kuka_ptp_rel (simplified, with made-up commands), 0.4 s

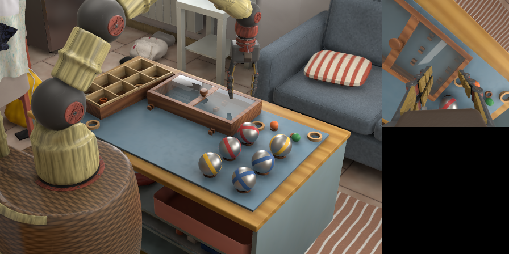R joints 8 41 22 63 1 54 -47, 752 -89 119, -1 2 -100, 62 -78 -2, 62. Torso joints 291. Base. Camera -704 -911 1045, 68 49 -54, 58 -82 0

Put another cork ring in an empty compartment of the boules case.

PTP_REL {A1 6.74, A2 5.16, A3 -2.77, A4 -5.86, A5 -0.14, A6 3.52, A7 -6.00}
